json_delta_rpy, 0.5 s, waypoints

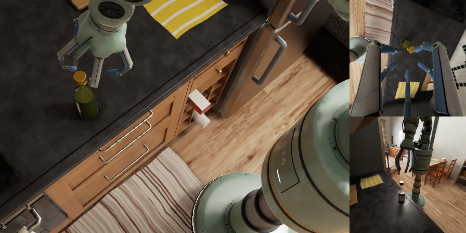R 592 -155 289, 23 -8 -97, 6 -99 10, 64, tips 0 -38 191, 37 -12 192, 23 31 191, -23 31 192, -37 -12 192. Camera 461 275 1045, -7 -39 -92, -99 -5 10

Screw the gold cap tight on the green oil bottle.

{"arm": {"position": {"x": -48.8, "y": 13.3, "z": 12.0}, "rotation": {"roll": -2.5, "pitch": -5.5, "yaw": 4.7}, "thumb": {"thumb_x": 0.0, "thumb_y": -0.1, "thumb_z": 0.0}, "index": {"index_x": -0.6, "index_y": 0.4, "index_z": -0.8}, "middle": {"middle_x": 0.4, "middle_y": 0.6, "middle_z": 0.4}, "ring": {"ring_x": 0.2, "ring_y": 0.2, "ring_z": -0.2}, "little": {"little_x": -0.1, "little_y": 0.3, "little_z": 0.0}}}
